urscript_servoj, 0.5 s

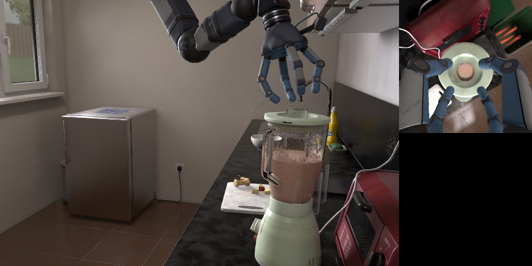R joints 83 33 94 -1 -105 135, 67 -534 1207, 4 -36 -93, -79 56 -25, 70, tips 0 -41 147, 41 0 146, 0 45 147, -44 0 147. Torso joints 649. Base. Camera -566 -1031 1271, 59 78 -20, 80 -60 1
servoj([1.4458, 0.5722, 1.6359, -0.0093, -1.8379, 2.3593])
rq_move(136)
set_thumb([0.000, -0.041, 0.147])
set_index([0.041, 0.000, 0.146])
set_middle([0.000, 0.045, 0.147])
set_ring([-0.044, 0.000, 0.147])
set_torso([0.649])
set_base([0.000, 0.000, 0.0000])

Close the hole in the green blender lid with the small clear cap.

servoj([1.4451, 0.3145, 2.1337, -0.0022, -1.9396, 2.3532])
rq_move(141)
set_thumb([0.000, -0.042, 0.146])
set_middle([0.000, 0.041, 0.147])
set_ring([-0.042, 0.000, 0.147])
set_base([0.000, 0.000, -0.0001])
